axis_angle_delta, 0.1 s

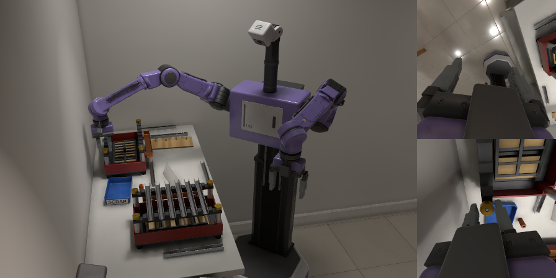R 518 -604 1036, 0 0 -100, -76 66 0, 34. L 601 301 1162, 0 0 -100, 0 -100 0, 94. Base. Camera 1759 678 1975, -76 -45 -46, -50 86 -1

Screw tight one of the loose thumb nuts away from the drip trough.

right position: 0.0 0.0 0.0; rotation: 0.00 0.00 1.00 33.0
left position: 0.0 0.0 0.0
base: 0.0 0.0 0.0
